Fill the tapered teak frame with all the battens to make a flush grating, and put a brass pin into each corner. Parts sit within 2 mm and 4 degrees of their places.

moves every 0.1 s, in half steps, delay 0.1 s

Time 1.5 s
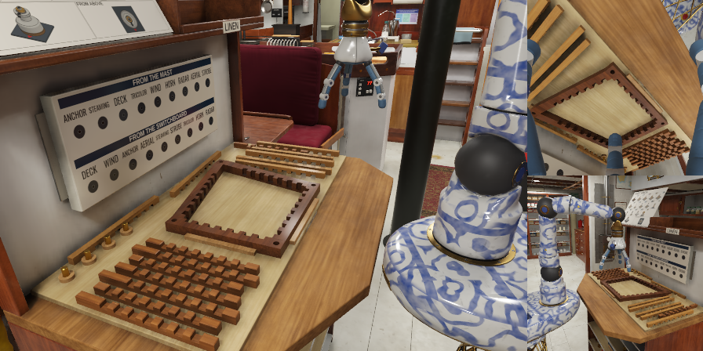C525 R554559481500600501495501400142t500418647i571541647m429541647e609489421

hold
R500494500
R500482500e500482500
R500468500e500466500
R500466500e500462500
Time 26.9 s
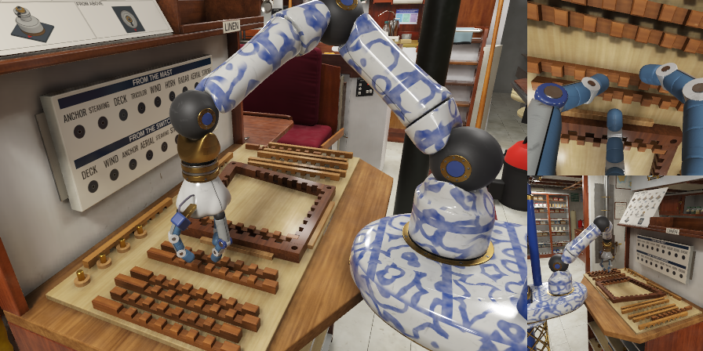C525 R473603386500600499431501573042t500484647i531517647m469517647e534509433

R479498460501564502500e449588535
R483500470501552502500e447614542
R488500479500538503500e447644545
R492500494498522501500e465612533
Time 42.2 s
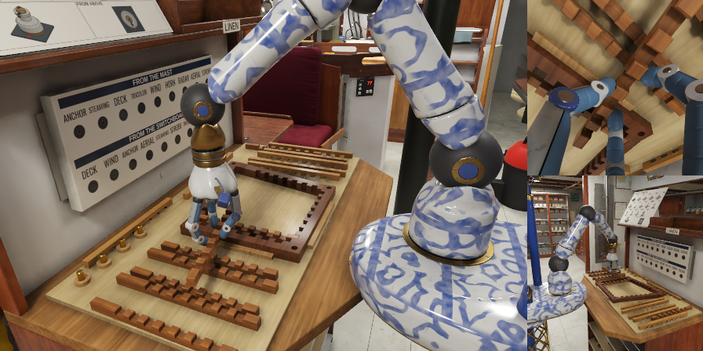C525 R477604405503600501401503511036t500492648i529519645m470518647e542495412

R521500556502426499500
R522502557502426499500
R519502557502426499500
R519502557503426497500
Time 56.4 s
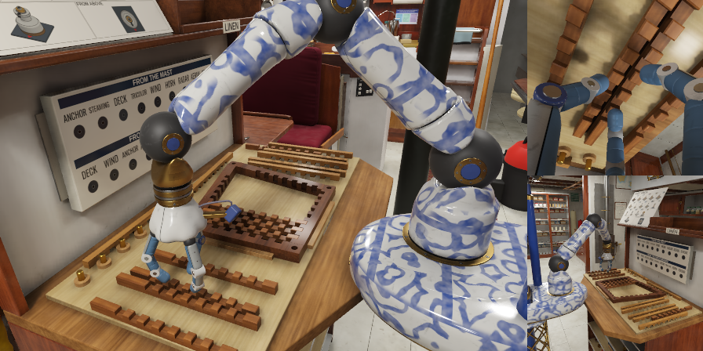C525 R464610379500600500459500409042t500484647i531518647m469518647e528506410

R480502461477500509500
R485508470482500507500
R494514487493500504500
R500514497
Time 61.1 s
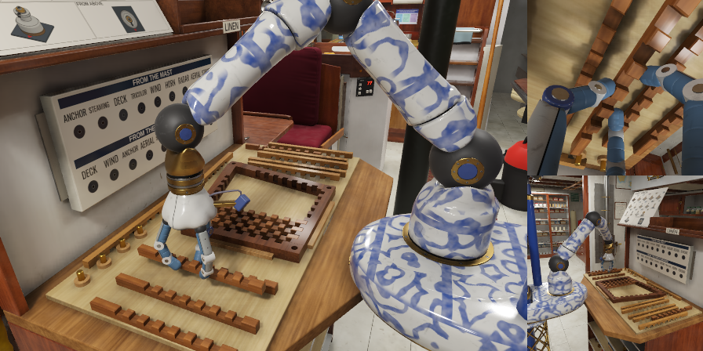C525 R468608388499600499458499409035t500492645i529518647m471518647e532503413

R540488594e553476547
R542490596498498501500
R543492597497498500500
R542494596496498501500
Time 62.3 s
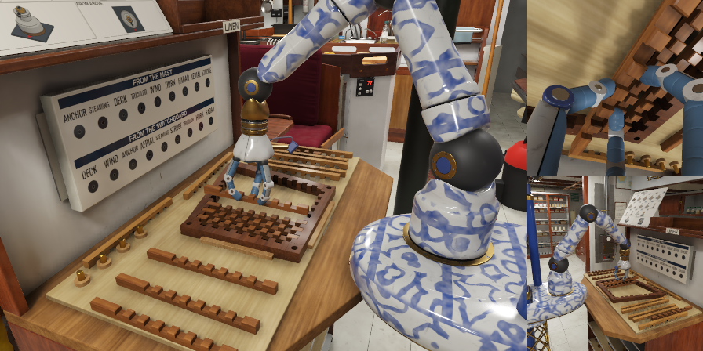C525 R493606445494599491462490408035t500492645i529518647m471518647e561495436

R505512512
hold
R500500500
hold
hold
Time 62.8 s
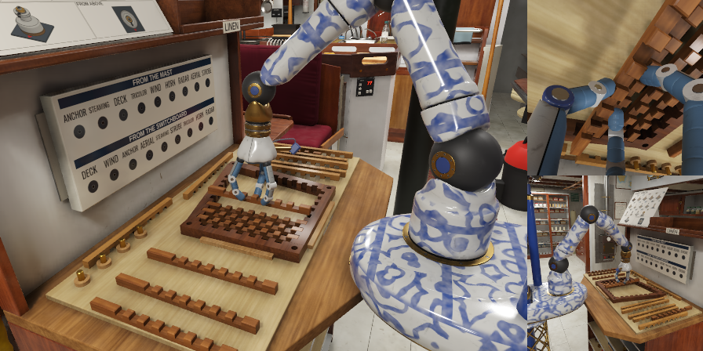C525 R494608448495599492462490408035t500492645i529518647m471518647e561496438

R501502502
R501506502
R500510500
R502510499
R503508497
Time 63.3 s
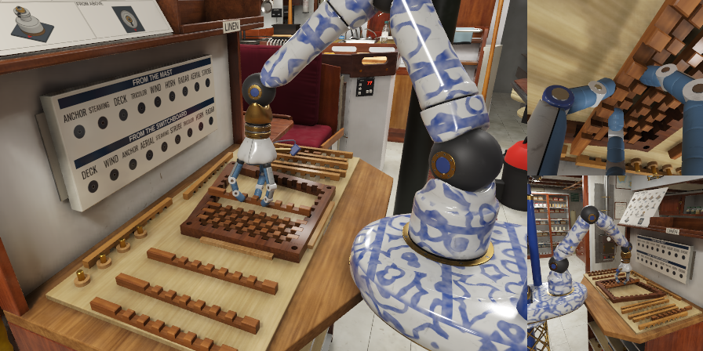C525 R494609448495600492462490408035t500492645i529518647m471518647e560497439

R504504499
R503506500499502498500
R502510499499502496500
R499514498499500496500
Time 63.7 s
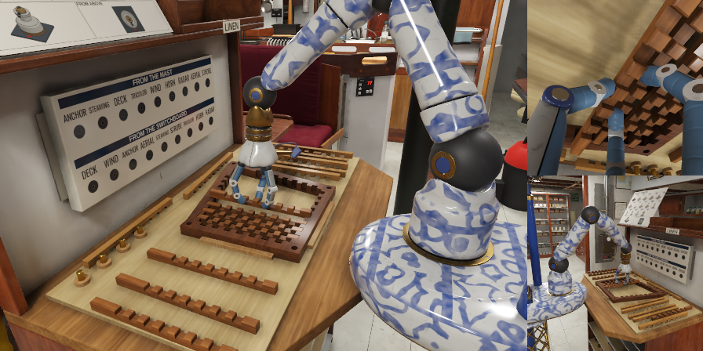C525 R495611448495600491461490408035t500492645i529518646m471518647e560497439

R497514497
R499508498499500498500
hold
Rt500501502i500499500m499499500
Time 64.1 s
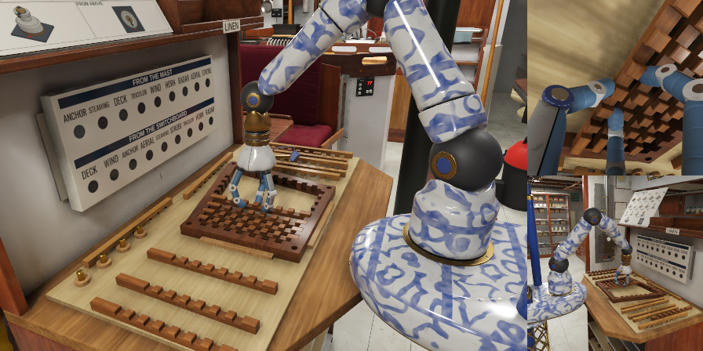C525 R495614447497600491461490408035t500491645i529518646m471518646e558499441

Rt500502503i501499501m499498500
Rt500497502i503500501m497500500
Rt500496498i504501500m496501500
Rt500491498m496501500
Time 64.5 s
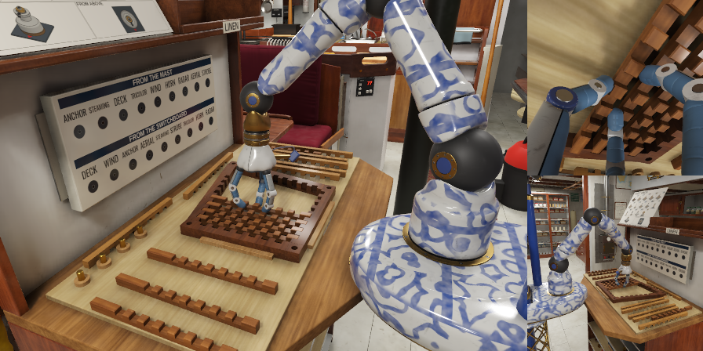C525 R495614447497600491461490408038t500489649i530518647m470518647e558499441

Rt500491498i502501499m498501500
Rt500499498i499501499m501501500
Rt500505499i498500500
Ri498500500m503500500
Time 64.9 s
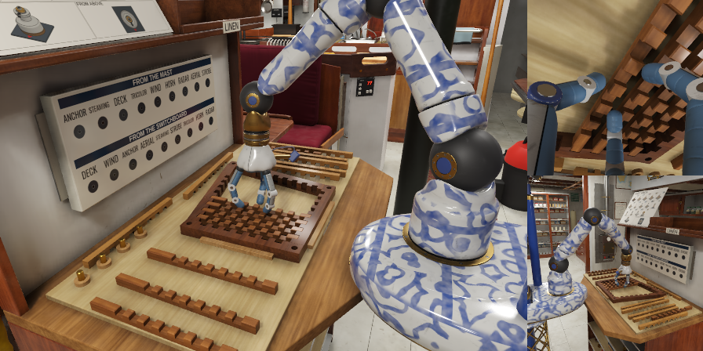C525 R495614447497600491461490408047t500481646i533519646m467518647e558499441

Rt500504500m504500500
Rm504500500
Rm501500500
Rm499500500
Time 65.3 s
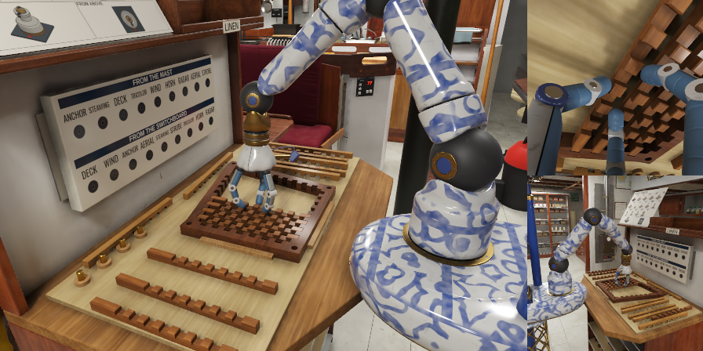C525 R495614447497600491461490408040t500487646i531519646m471518647e558499441

hold
Rt500499500
R500498500t500498501m499500500
R501486502i500499500
R504472507t500498501
R514468538
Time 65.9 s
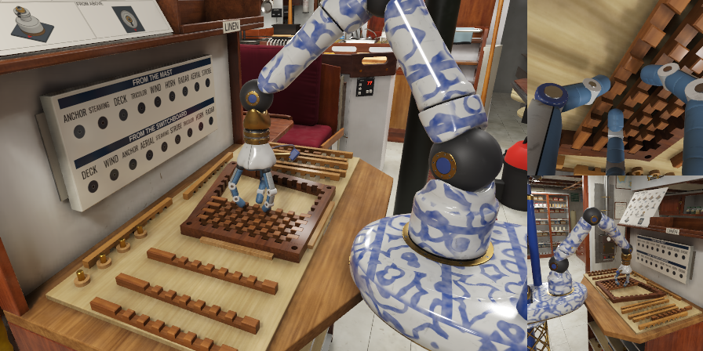C525 R495612448497600491461490408041t500486646i531518646m470518647e558498440

R524474569
R533480592
R536486598
R536488601503498500500
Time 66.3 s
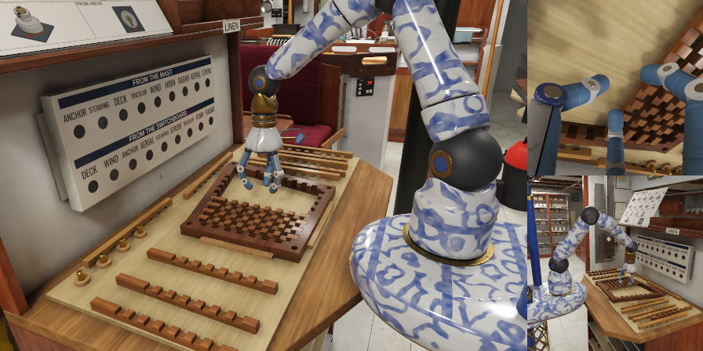C525 R500606462497599490461490408042t500485647i531518646m469518647e564498442

R536492601
R537494600e524522537
R537494600e522526542
R537494602
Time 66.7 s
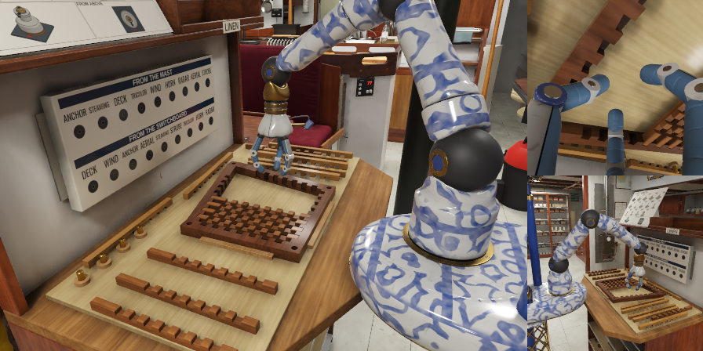C525 R508605483497600491462491408042t500485647i531518646m469518647e569501450

R537496602
R537498600
R537498600503500500500
R536500601
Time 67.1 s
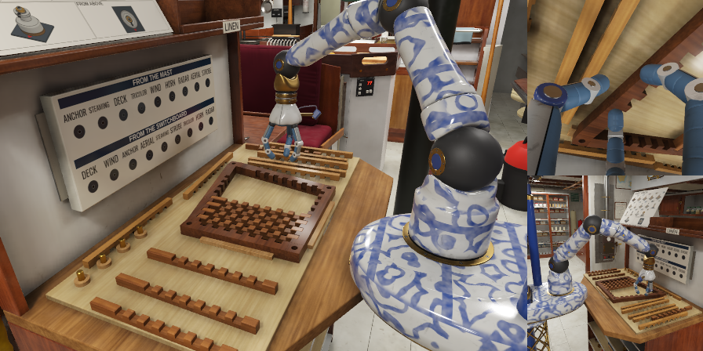C525 R516604504498600491462491408042t500485647i531518646m469518647e572508458

R536502601
R537504602
R537506600503500500500
R535510594
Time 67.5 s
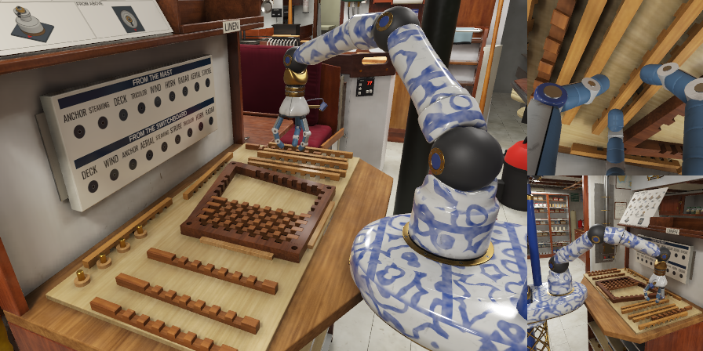C525 R524605525498600492462491408042t500485647i531518646m469518647e573518467

R531514586
R521522558
R510526531
R502516509
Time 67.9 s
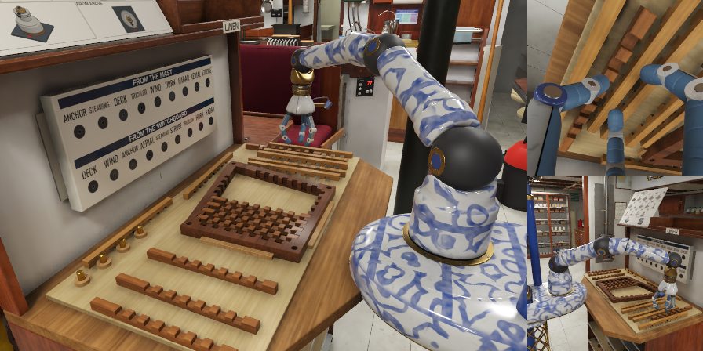C525 R529609540498600492462492408042t500485647i531518646m469518647e571532474

R500506503
R500500500502500499500
hold
R499500498
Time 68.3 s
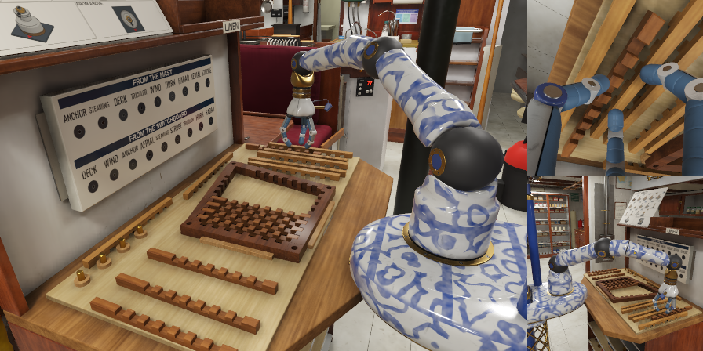C525 R529610541498600493462493408042t500485647i531518646m469518647e570534475

R498508501
R498516504
R498518504
R500514503
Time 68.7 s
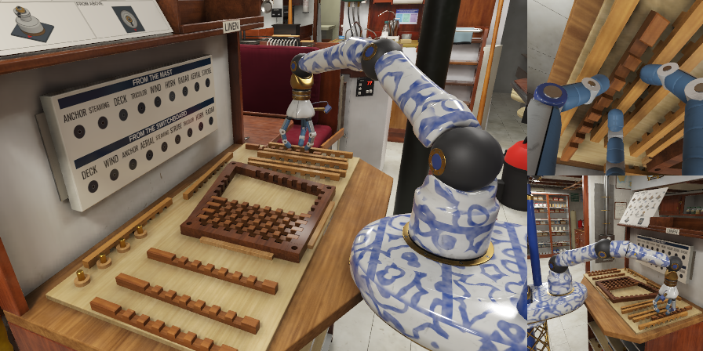C525 R529612541498600493462493408042t500485647i531518646m469518647e570535475

R504508507
R508502512
R502500506
R499500496t500499500m500499500
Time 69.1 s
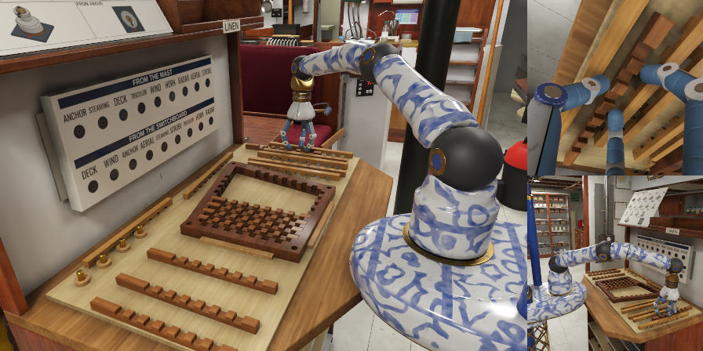C525 R530614543498600493462493408042t500485646i531518646m469518647e569537476

R495500491m499499500
hold
hold
hold
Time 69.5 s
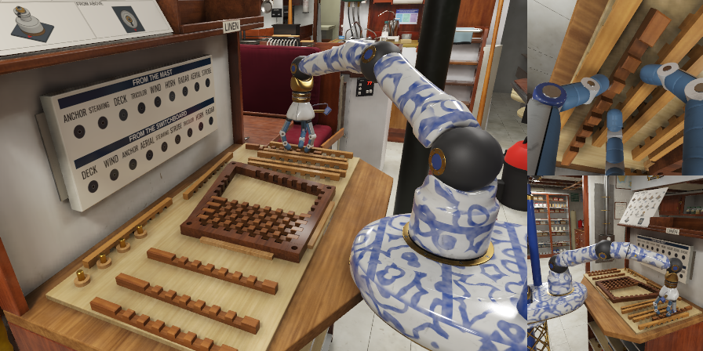C525 R529614542498600493462493408042t500484646i531518646m469517646e569536476

Rt500504500i498499500m502500500
hold
hold
hold
hold
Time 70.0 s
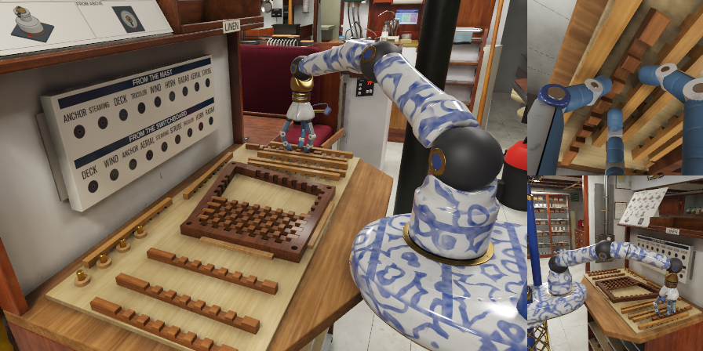C525 R529614542498600493462493408037t500488646i529517646m471517646e569536476

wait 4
R499504498502496499500
R499508498500494500500
R499512498500496500500
R500514497
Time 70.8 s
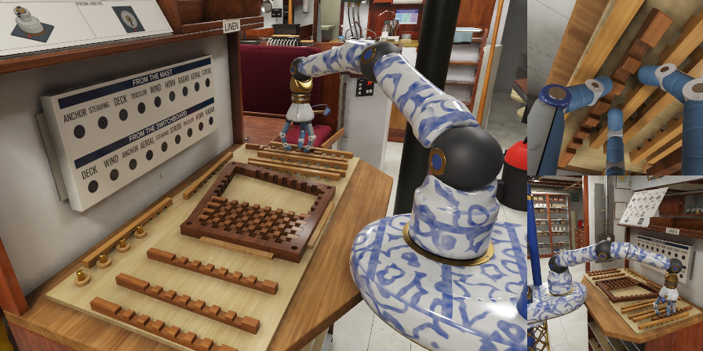C525 R529615541499600493465493407037t500488646i529517646m471517646e569536476

R500510497
hold
Rt500501500i500500501m500499501
Rt500502500i501499501
Rt500507500
Rt500511499m500498500
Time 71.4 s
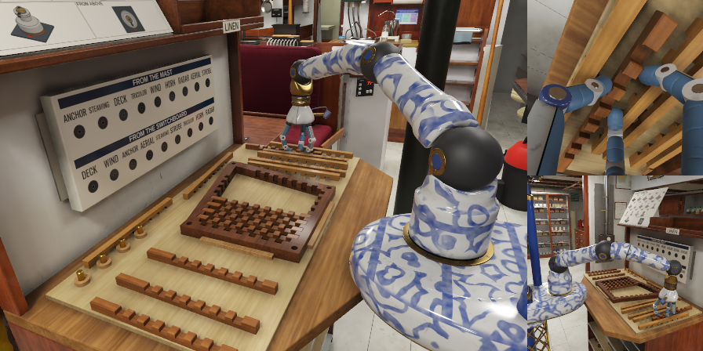C525 R529616541499600493465493407038t500488647i530517647m471517647e570537476

Rt500513498i500498500m500498499
Rt500514495i499497499m500497498
Rt500512493i499494498m500495497
Rt500510491i498491497m500492497
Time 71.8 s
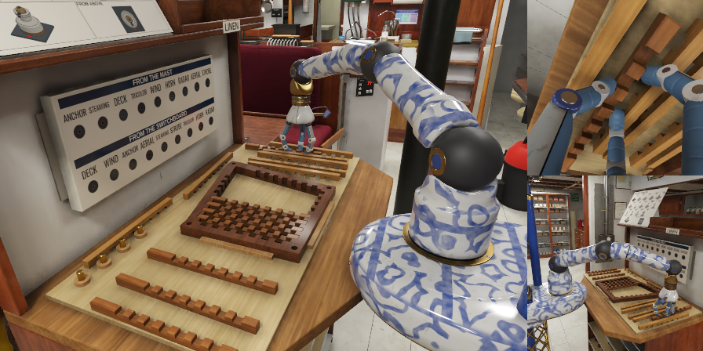C525 R529616541499600493465493407036t500493649i530520647m470520647e570537476

hold
hold
hold
hold
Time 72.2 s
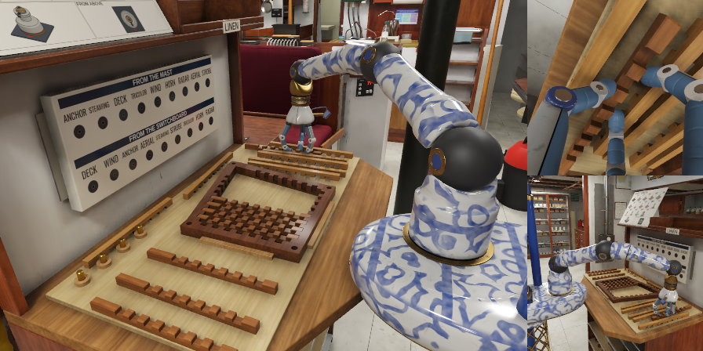C525 R529617541499600493465493407036t500493646i529519646m470519645e569537476

R500480500
R498462494
R493456464
R487460429
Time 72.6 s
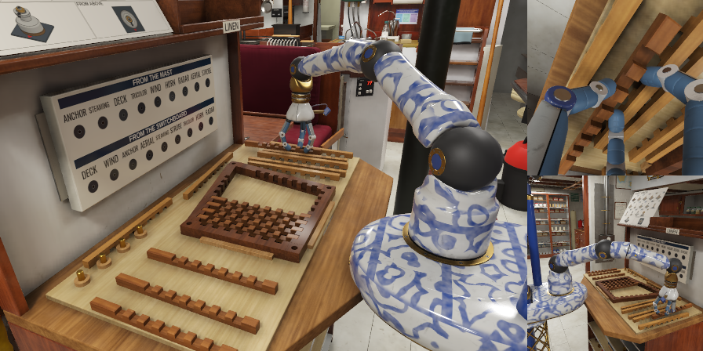C525 R529613541499600493465494407036t500493646i529519646m470519645e570535475

R483468402e532408454
R479480392500502500500
R478488387
R478492385500502500500
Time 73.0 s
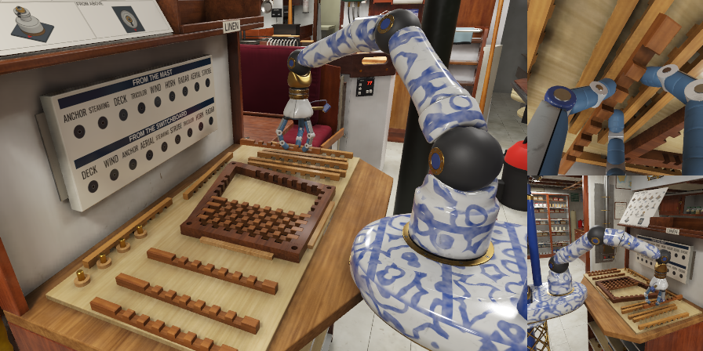C525 R526607523499600494464494407036t500493646i529519646m470519645e575517467

R480494386
R480494386
R478494385498502501500
R480496386
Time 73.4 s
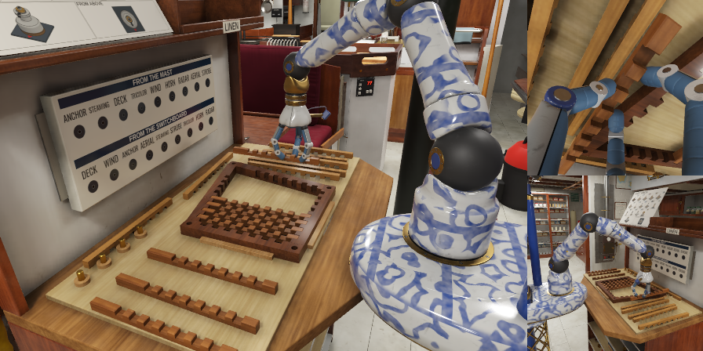C525 R521605500498600495463495407036t500493646i529519646m470519645e576504455

R480498386
R478500387498500501500
R478500387
R481502388500502500500
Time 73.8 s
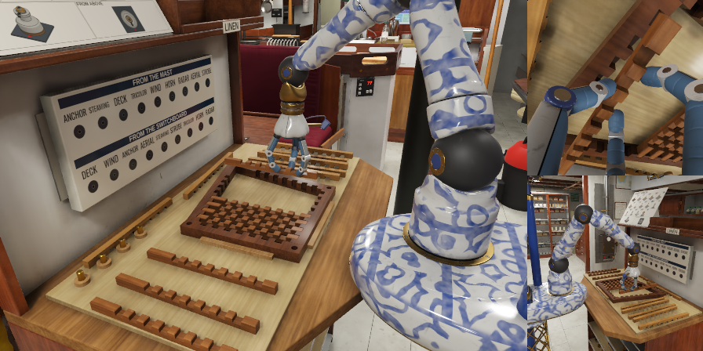C525 R517605476497600495462495408036t500493646i529519646m470519645e574495443

R481506391500502500500
R481510401
R486516428498500501500
R492518460
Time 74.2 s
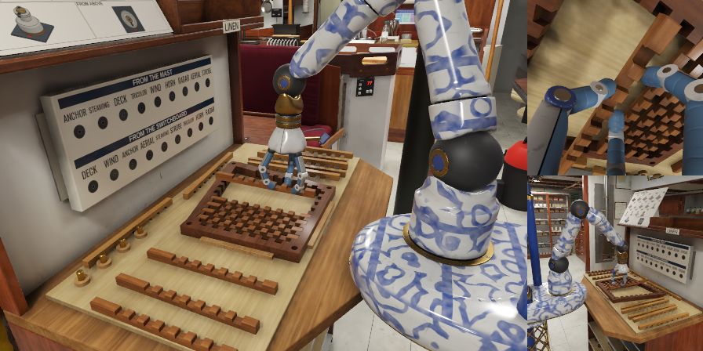C525 R512606454497600496461495408036t500493646i529519646m470519645e571490432

R497512484
hold
R500500500
hold
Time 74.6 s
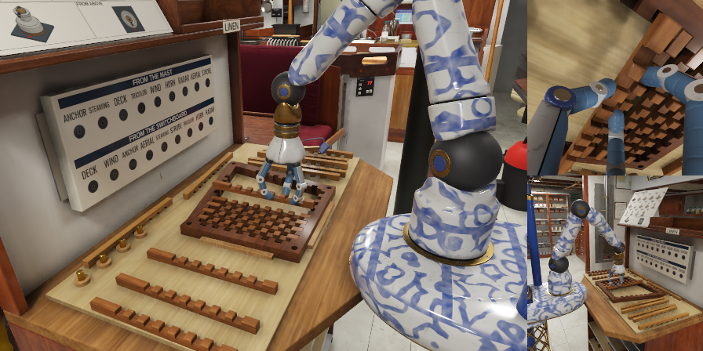C525 R511608448497600496461495408036t500493646i529519646m470519645e570490431

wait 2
R498502501
R498506501
R498510501
R500510500
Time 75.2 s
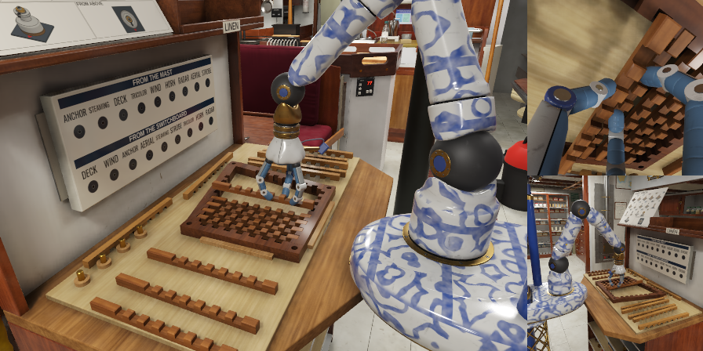C525 R511609449496600495461494408036t500493646i529519646m470519645e569490432

R504508499
R506506498
R504506499
R500506500500500497500
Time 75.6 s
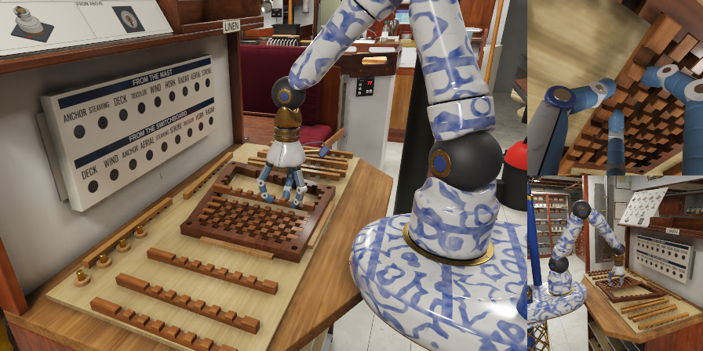C525 R512611448497600495461494408036t500493646i529519646m470519645e569491433

R499508498499500496500
R497506497
R497502497499500498500
hold
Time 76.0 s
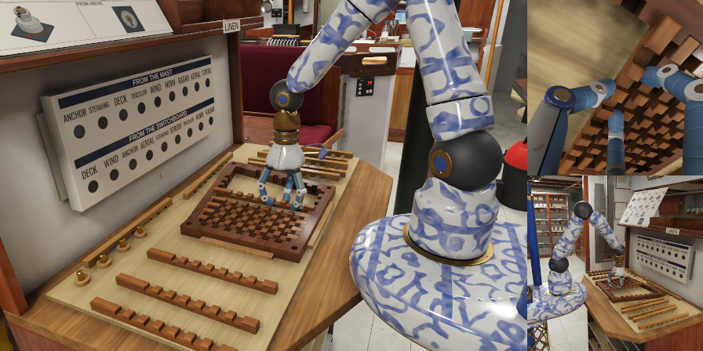C525 R512613448499600495461495408036t500492646i529518646m470518645e567492434

hold
Rt500493500i499500500m499500500
Rt500488499i499500500m499500500
Rt500490498i500499500
